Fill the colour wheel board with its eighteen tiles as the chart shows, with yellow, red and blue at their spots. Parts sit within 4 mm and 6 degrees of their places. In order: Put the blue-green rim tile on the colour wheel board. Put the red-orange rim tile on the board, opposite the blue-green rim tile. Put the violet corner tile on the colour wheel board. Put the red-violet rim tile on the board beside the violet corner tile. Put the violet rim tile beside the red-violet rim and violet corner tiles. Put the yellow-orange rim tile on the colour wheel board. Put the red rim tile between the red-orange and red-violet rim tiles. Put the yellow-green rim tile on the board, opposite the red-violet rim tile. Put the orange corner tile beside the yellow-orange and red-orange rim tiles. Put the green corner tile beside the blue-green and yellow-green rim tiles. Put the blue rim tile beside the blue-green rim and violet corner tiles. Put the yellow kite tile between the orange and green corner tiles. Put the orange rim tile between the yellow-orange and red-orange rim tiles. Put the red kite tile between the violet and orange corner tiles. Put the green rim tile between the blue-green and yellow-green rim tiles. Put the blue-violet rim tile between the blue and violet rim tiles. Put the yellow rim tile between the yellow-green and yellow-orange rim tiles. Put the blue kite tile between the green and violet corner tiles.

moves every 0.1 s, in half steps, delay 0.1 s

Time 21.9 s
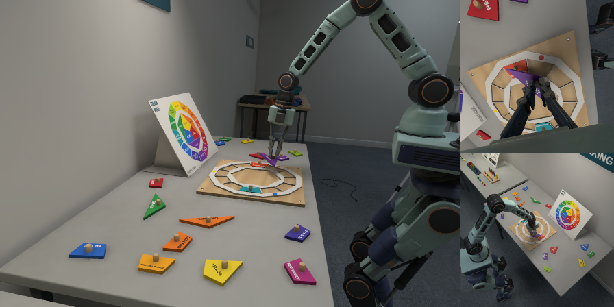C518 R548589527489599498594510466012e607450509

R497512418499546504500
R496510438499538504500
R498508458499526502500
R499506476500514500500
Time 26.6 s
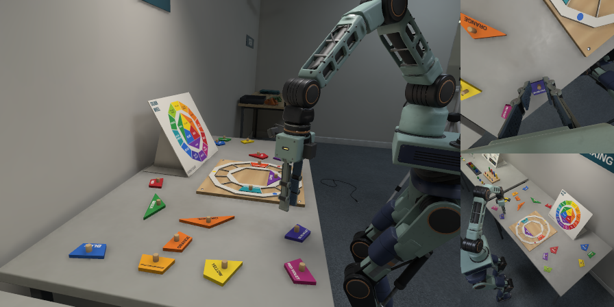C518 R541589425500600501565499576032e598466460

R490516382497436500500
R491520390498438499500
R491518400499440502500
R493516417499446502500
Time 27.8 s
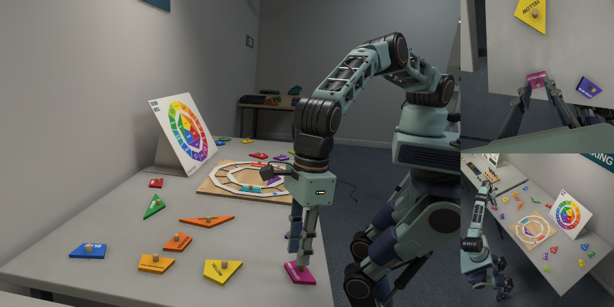C518 R538596380500600500480500598032e594495441

R507514501500502500500
R513530503
R513536503498502499500
R509530502498502499468
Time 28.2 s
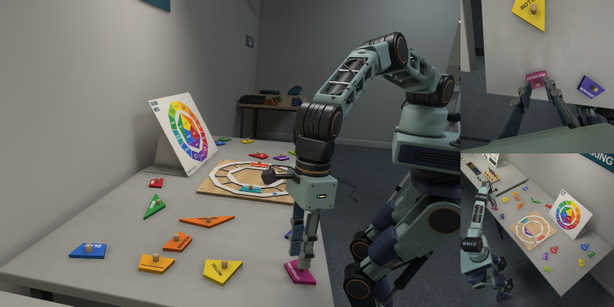C518 R539599380500600500481500598032e594495441

R504516501
hold
hold
hold
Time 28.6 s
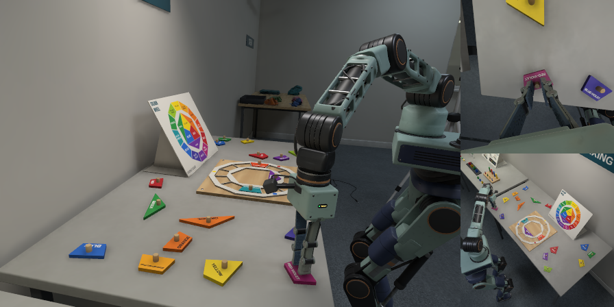C518 R541603381500600500482500598013e594496441

hold
R500494500
R500466500
R501438506
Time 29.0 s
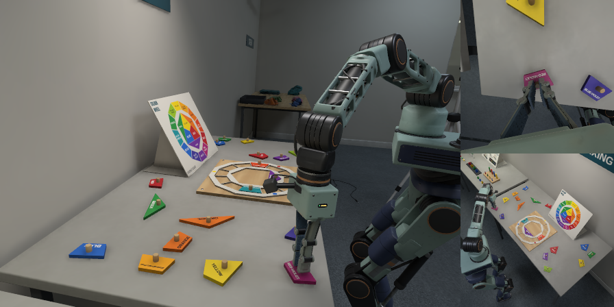C518 R540603381500600500482500598011e594496441

R502428523
R506438543500498500500
R510458567499498502500
R514474588499498502500e504420568
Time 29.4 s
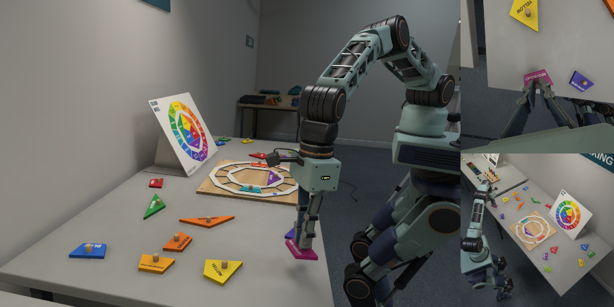C518 R541589385499600499481501598011e595483446

R517488606499498502500e504428575
R518496618500496500500
R518500620498496499500
R518502620500498500500
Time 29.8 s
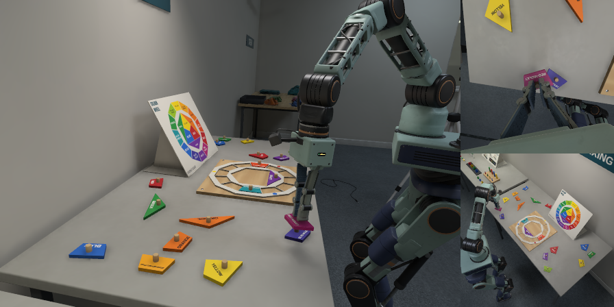C518 R544586407497600497479502598011e597466462

R517502622499498502500
R517500619
R518500620500498500500
R518500618500496500500
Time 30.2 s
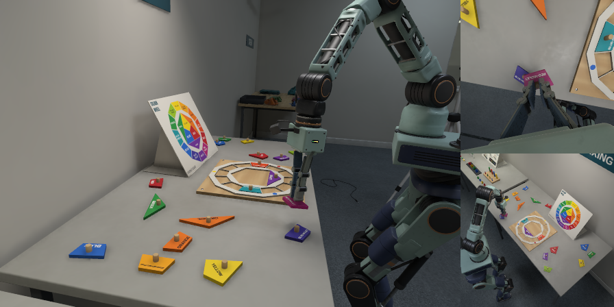C518 R548586434496600496478503597011e601455477

R518500618499498502500
R518500620499498502500
R519500623
R518500620500498500500
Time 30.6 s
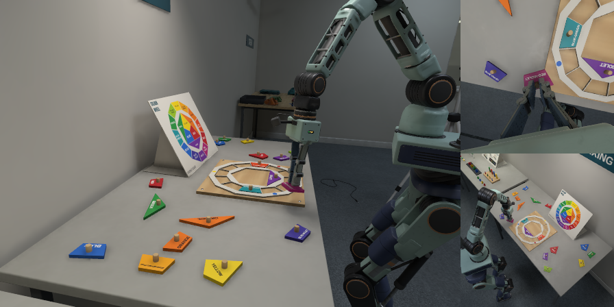C518 R552586460494600494475504597011e606449492

R517502619499496502500
R518504620
R517510619499498502500
R517514619499498502500
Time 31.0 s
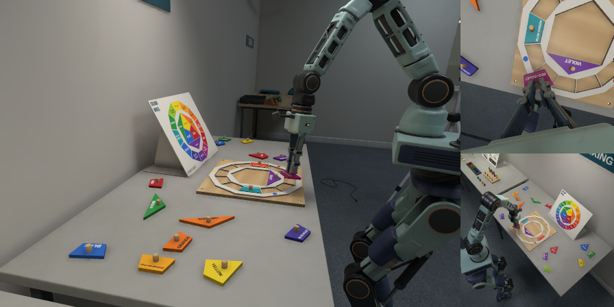C518 R556586483493599493473505596011e611446507

R517518612497498500500
R515516599499498502500
R513514583
R511512566500498500500
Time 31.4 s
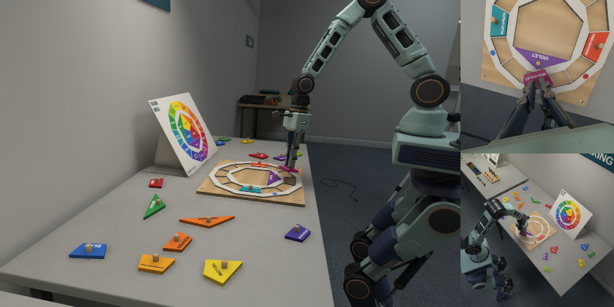C518 R560590510492599490472507596011e616448523

R506510543500498500500
R503506525
R500502510
hold
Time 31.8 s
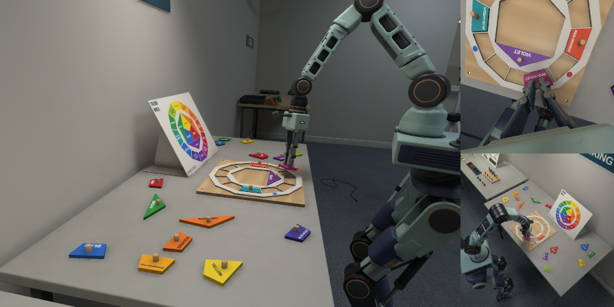C518 R561592520492599489470508595011e618450530

R500500500
hold
R500502500
R497514500
R496524499
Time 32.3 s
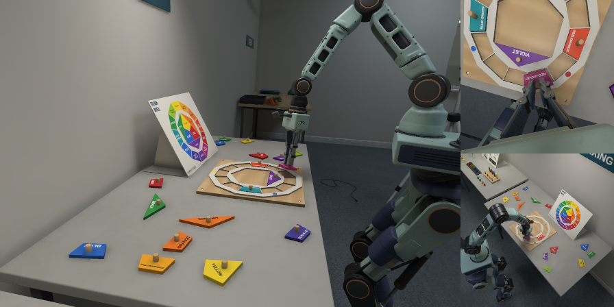C518 R561592521492599490471507595011e617450530

R497526500
R500522500
R500516500
R502512501
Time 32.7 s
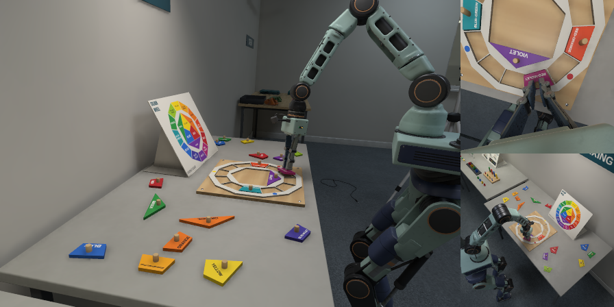C518 R561597521492599490471507595011e614453531

R502506507
R502504510501502498500
R501506506507502495500
R498506499513500490500
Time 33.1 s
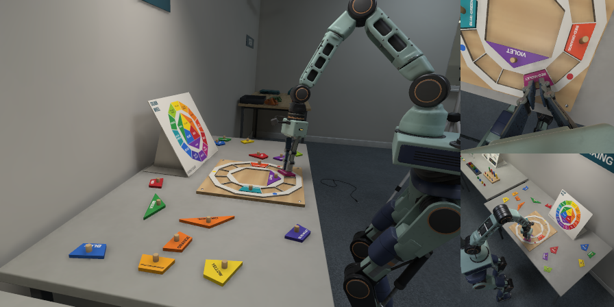C518 R561599522492599490471507595011e613454531

R497508497513500490500
R495508496510500490521
R497502497
R498498496
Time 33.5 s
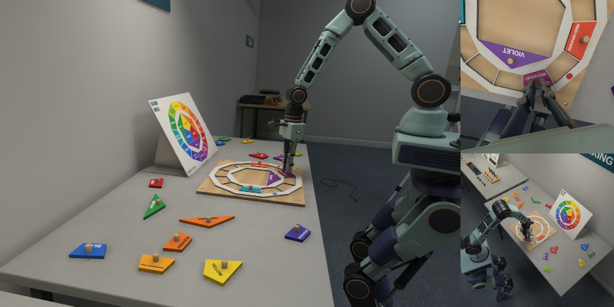C518 R561600521500600499472501596015e607455523

hold
hold
hold
hold
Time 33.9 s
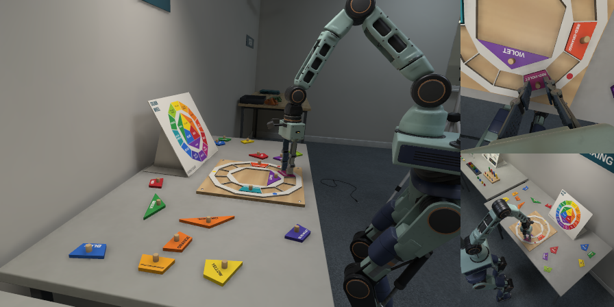C518 R561600521500600499472501596033e607455522

R500482503e513490506
R501466506500496500500e525482507
R504462521500482500500e530482517
R506468541501464498500e532488531
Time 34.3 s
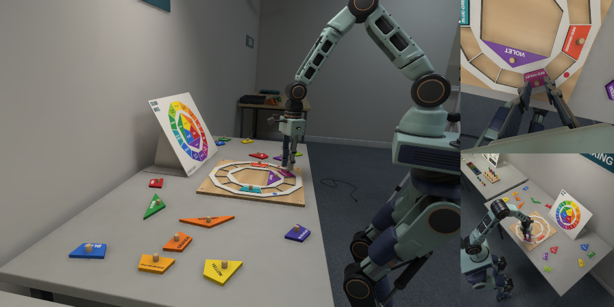C518 R561595522500600499469500595033e610453523

R507478568500450500500
R509488587500442500500
R512498603500438500500
R513502611500438500500
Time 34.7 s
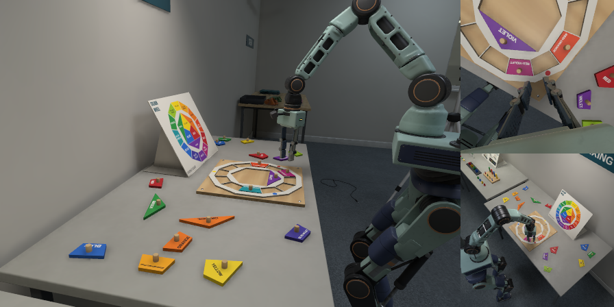C518 R562591538500600500435500576032e617452533

R515508618501438498500
R513512614501440498500
R513514608502438501500
R512514597502438501500
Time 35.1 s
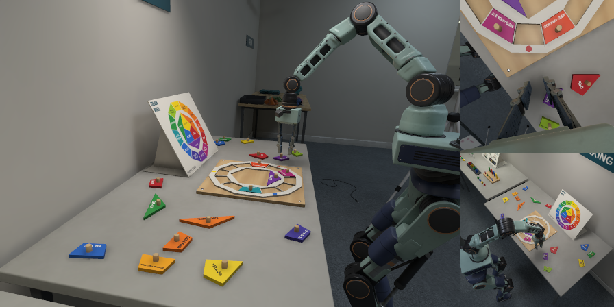C518 R565593562501600499408501539032e625459549

R510512580502446501500
R507510562500456500500
R506508541501470498500
R503506525503484500500
